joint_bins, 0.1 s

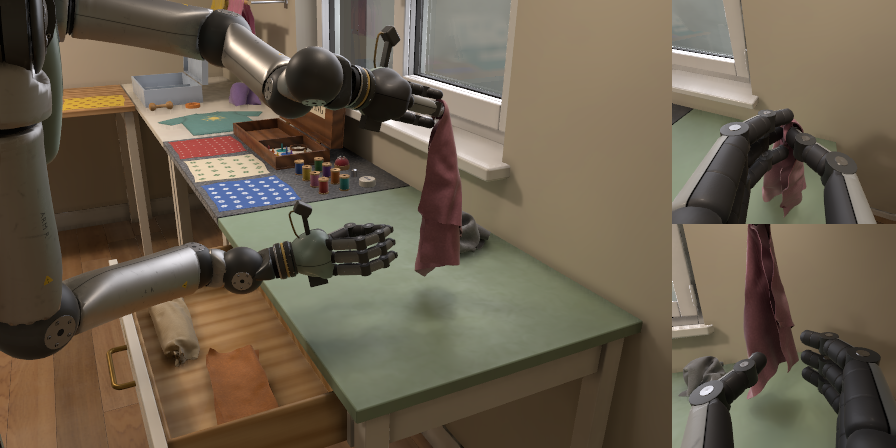R joints -7 -7 -36 86 51 21 88, 570 -88 914, 95 -26 17, -26 -96 0, 37, tips 0 -28 145, 23 26 147, 0 26 147, -23 27 147. L joints 77 2 -99 92 34 -103 158, 657 -85 1118, 93 20 -31, 21 -98 0, 0, tips 0 9 145, 23 0 145, 0 -7 149, -23 0 144. Torso joints 775. Base. Camera 130 -896 1327, 37 84 -39, 91 -41 -1

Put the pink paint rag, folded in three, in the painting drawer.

129 128 129 127 128 128 128 74 128 129 128 128 128 128 128 128 128 128 127 128 128 128 128 128 128 128 128 0 128 128 128 128 128 128 128 128 128 128 128 128 128 128 128 128
